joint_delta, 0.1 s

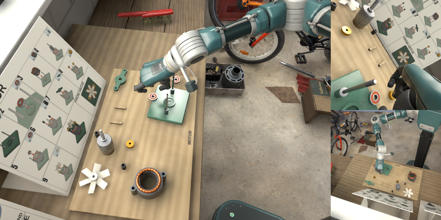R joints 59 56 -76 101 48 -49 18, 582 -198 63, 11 -18 -98, 84 54 0, 24, tips 16 20 106, 16 73 107, 6 44 74, -10 40 66, -21 39 60. Torso joints 765. Camera 365 280 721, 19 -53 -83, -93 -37 3

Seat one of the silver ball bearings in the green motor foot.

R494496493484513524468501t500500500i500500500m500500500r500500500l500500500
